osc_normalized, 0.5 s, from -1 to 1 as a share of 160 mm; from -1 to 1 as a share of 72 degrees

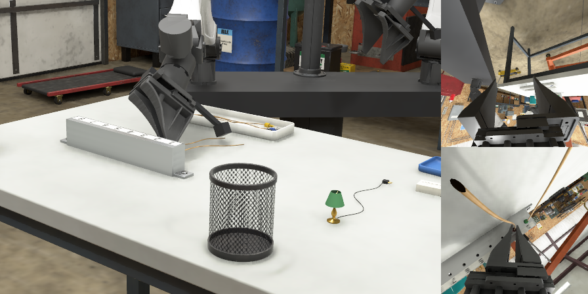R 695 -420 29, 84 -32 -44, 54 55 64, 8. L 269 68 110, 4 -62 -78, 97 21 -12, 75. Camera 1857 -494 389, -95 13 -30, 13 99 3

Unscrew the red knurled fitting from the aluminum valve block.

[0.004, 0.005, 0.001, -0.338, 0.329, -0.003, 0.92, 0.003, -0.001, -0.001, 0.000, 0.000, 0.000, -1.00]
